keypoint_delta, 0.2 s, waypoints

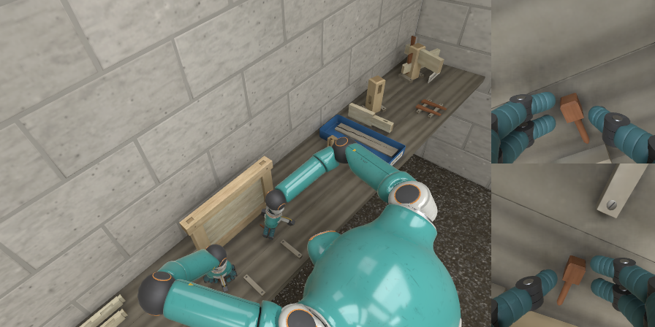R -67 1183 758, -14 98 14, -36 8 -93, 29, tips 0 -23 144, 12 23 146, -12 24 146. L -263 1185 563, -12 98 14, -95 -7 -30, 28, tips 0 22 144, 12 -24 146, -12 -23 146. Base. Camera 1219, -10 72 69, 99 14 0

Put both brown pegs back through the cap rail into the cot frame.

R500513500496502493503500508t500503500i500498500m500497500 L500513500507501502494500497t500497499i500502500m500503500 B500500500
